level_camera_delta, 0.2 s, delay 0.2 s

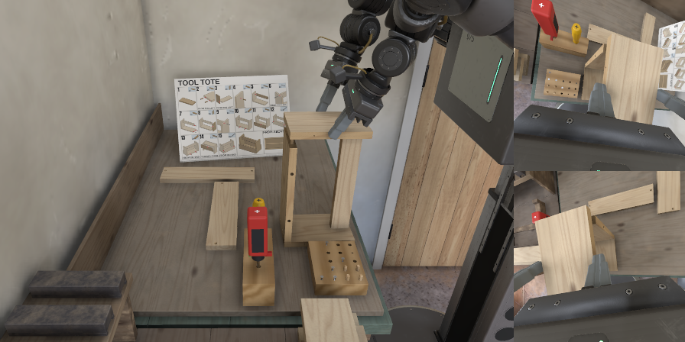R 168 382 960, -40 88 -25, -15 21 97, 0. L 177 382 818, -42 88 20, 4 -21 98, 0. Base. Camera 741, 0 51 86, 100 -1 0

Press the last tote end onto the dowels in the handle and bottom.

R502503498499499500500 L501503503501501500501 B500500500
